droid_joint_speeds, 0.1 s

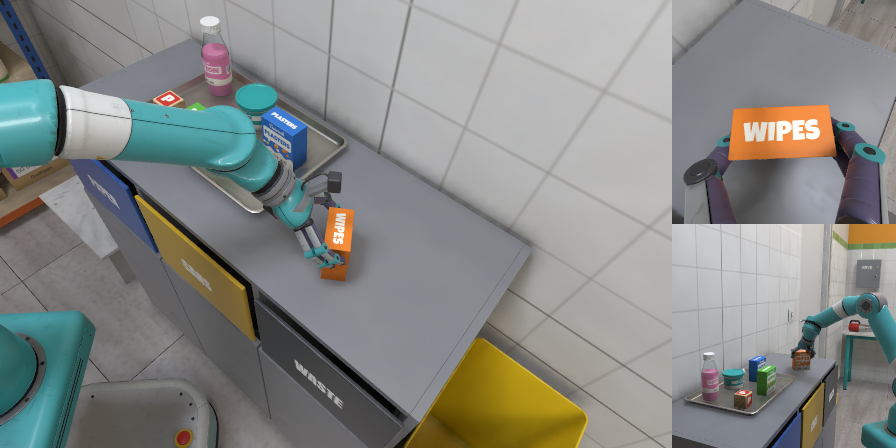R joints 65 26 93 -56 39 149, 199 -518 68, -13 -66 -74, -98 19 0, 74, tips 0 -46 123, 10 42 124, -10 42 123. Torso joints 470. Camera -171 -442 599, 59 -12 -80, -9 -99 8

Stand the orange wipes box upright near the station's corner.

[0.00, -0.08, -0.13, 0.17, 0.17, -0.31, 0.44, 0.000, 0.000, 0.000, 0.000, 0.000, 0.000, 0.000, 0.000, 0.000, 0.001]
